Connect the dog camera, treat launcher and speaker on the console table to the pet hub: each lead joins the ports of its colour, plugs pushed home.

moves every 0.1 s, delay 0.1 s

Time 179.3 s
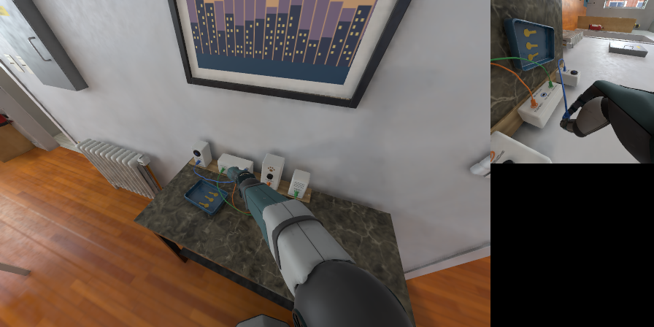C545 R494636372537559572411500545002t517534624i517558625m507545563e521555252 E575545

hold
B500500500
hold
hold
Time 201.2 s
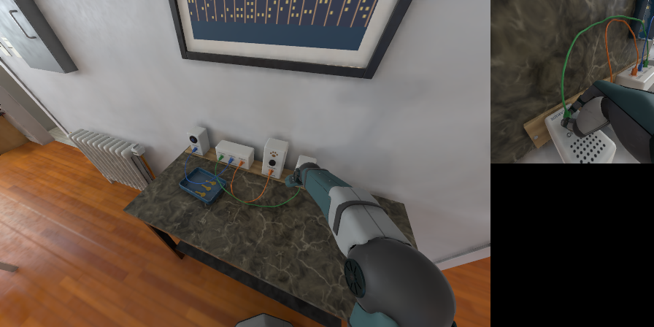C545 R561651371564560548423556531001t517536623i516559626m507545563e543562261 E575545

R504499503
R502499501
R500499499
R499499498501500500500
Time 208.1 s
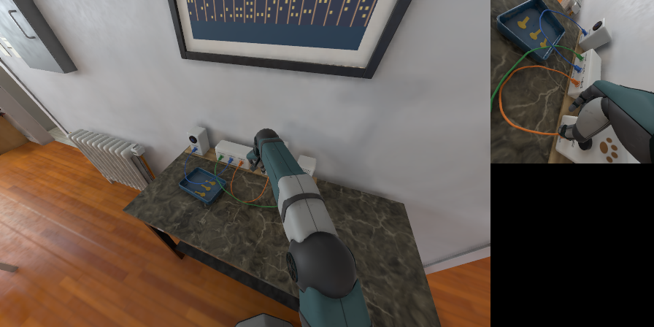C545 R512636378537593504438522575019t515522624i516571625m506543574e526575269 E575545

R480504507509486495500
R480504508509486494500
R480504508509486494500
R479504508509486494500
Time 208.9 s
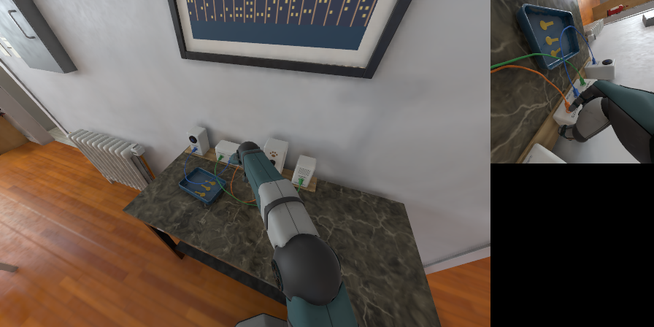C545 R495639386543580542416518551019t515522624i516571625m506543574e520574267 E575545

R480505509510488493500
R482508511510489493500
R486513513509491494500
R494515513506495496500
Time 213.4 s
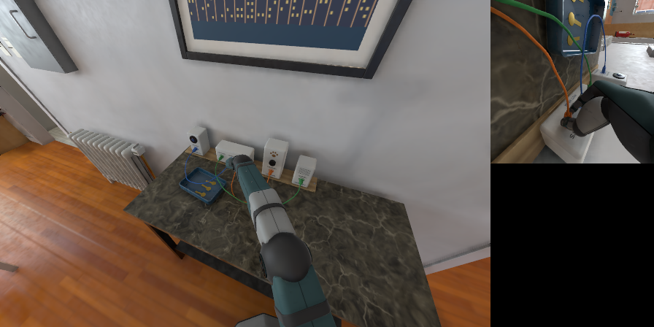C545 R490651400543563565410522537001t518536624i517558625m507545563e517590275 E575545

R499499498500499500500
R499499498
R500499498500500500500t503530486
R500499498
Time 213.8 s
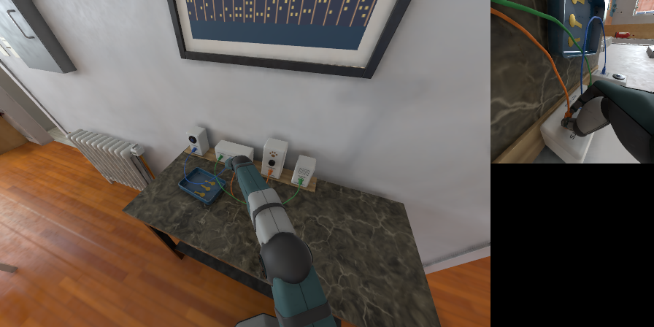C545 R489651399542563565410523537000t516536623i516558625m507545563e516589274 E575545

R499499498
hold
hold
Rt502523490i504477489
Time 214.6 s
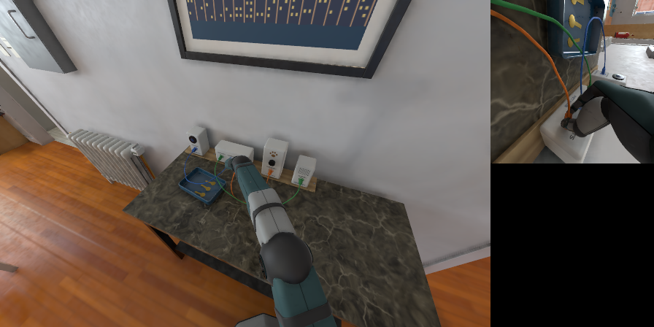C545 R489651399542563565410522537004t516534624i516560625m507545563e516589274 E575545

Rt500492500i500508500m500498503
R501500500i499506500m500499503
Rt499496500m500499507
R500499499t499495500i499505500m500500506
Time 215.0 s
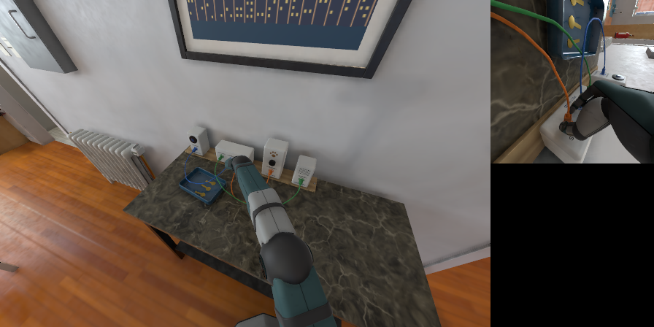C545 R489651399542563565410522537013t516527624i516566625m507544565e516589274 E575545

R496494493500499500500i500504500m500500502
R492488487m500500502
R493483483499499501500m499500502
R496483483498501502500m499500505
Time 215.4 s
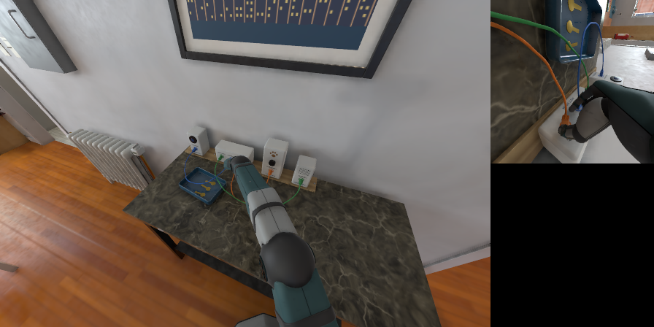C545 R487649396541563566409522536019t515523624i515571625m507544570e516584272 E575545

R501485483496503503500m500500502
R506486484494505504500m500500502
R512484483491508505500
R516482480489511507500
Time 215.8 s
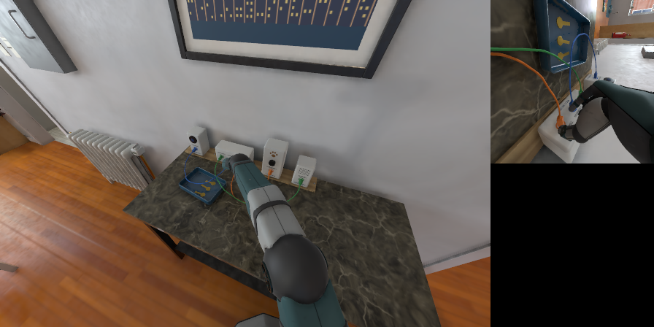C545 R487643389541567561410520538020t515522624i515571625m506543573e517575267 E575545

R518481478489512507500
R518481478489513507500
R518481479489513507500
R518481479489513506500
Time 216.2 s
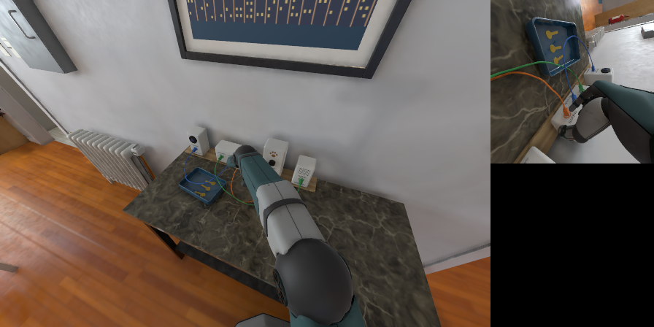C545 R494636380542580543415518550020t515522624i515572625m506543574e520567262 E575545

R519481478489513506500
R519482478489514506500
R518482479490514506500
R518483480490514505500
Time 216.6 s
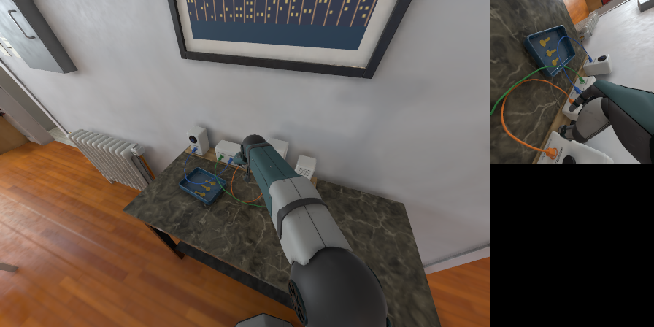C545 R502628370541588522424520562020t515522624i515572625m506543574e524561258 E575545

R516485482491513504500
R513487486493510504500
R507493492496506502500
R503497497
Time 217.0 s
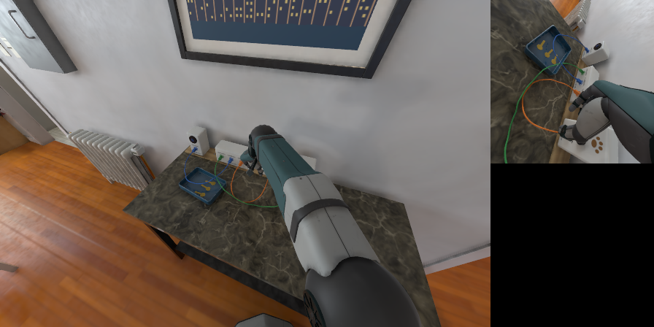C545 R508622361537593503436523573020t515522624i515571625m506543574e527556254 E575545

hold
hold
hold
hold
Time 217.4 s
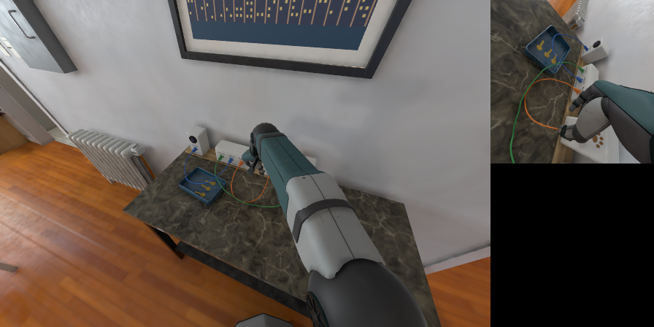C545 R508622361537593502436524573020t515522624i515572625m506543574e527556254 E575545

hold
hold
hold
hold
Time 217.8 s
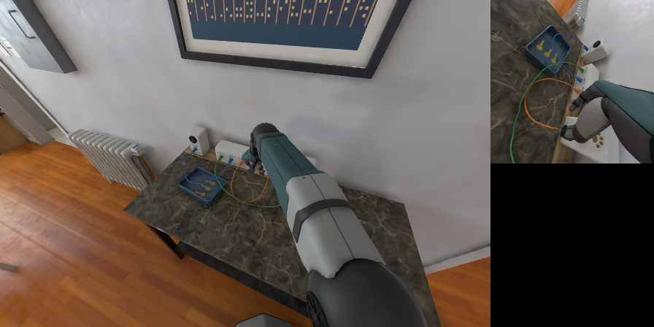C545 R508622361537593502436524573020t515522624i515572625m506543574e527557255 E575545

done
